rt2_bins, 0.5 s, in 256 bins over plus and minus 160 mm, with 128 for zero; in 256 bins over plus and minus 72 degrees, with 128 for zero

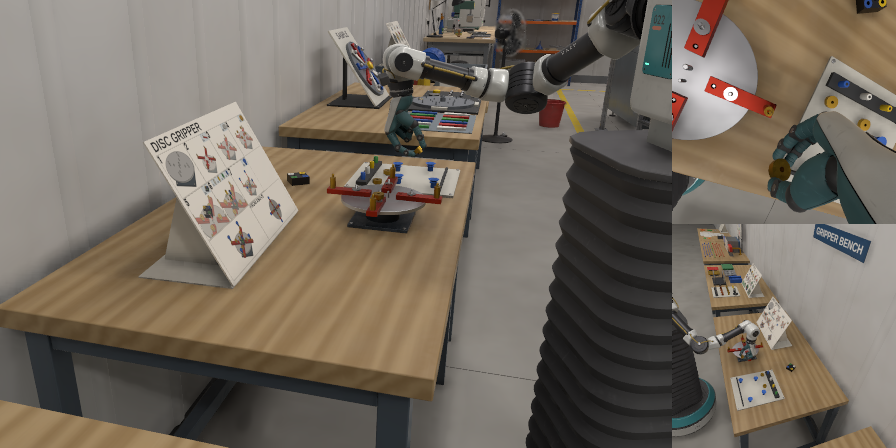R 344 -512 963, -61 36 -71, 58 -40 -71, 19, tips 15 30 125, 24 63 125, 6 64 125, -10 43 56, -22 42 51. Base. Camera 680 933 1327, -8 -93 -36, -100 9 1

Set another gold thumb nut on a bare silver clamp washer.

0 152 147 133 143 107 180 245 128 128 128 128 128 128 128 128 128 128 128 128 128 128 128 128 128 128
